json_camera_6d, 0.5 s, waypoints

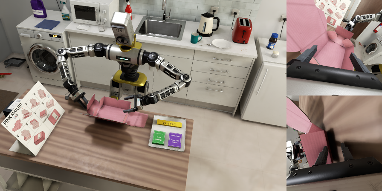R -431 77 1930, 63 78 8, -65 46 61, 42. L -127 68 1822, -94 21 25, 0 -76 65, 106. Base. Camera 1373, 3 -76 -65
{"right": {"position": [-0.431, 0.077, 1.930], "rotation": [-0.436, 0.430, -0.790, -0.647, 0.461, 0.608], "gripper": 0.042}, "left": {"position": [-0.127, 0.068, 1.822], "rotation": [-0.330, -0.617, -0.715, 0.002, -0.758, 0.653], "gripper": 0.106}, "base": [0.000, 0.000, 0.000]}

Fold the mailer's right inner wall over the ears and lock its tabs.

{"right": {"position": [-0.430, 0.078, 1.930], "rotation": [-0.436, 0.429, -0.791, -0.648, 0.460, 0.606], "gripper": 0.042}, "left": {"position": [-0.140, 0.093, 1.843], "rotation": [-0.136, -0.779, -0.612, 0.250, -0.625, 0.739], "gripper": 0.106}, "base": [0.000, 0.000, 0.000]}
